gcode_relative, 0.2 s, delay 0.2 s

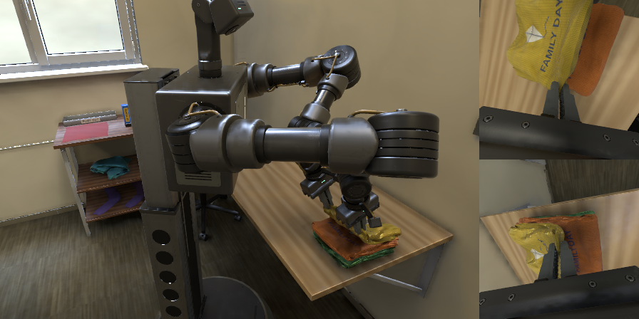R 490 -90 141, 28 26 -92, -78 -50 -38, 6. L 414 23 141, 40 8 -91, -73 -57 -37, 5. Base. Camera 242 -822 723, -12 88 -45, 99 13 -1

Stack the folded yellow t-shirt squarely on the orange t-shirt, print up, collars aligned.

T1 G91 G1 X-7.2 Y-5.1 Z-8.1 A0.2 B-0.3 C-0.1 S0.0
T2 G91 G1 X-6.7 Y-4.5 Z-8.5 A0.5 B-0.5 C0.4 S0.0
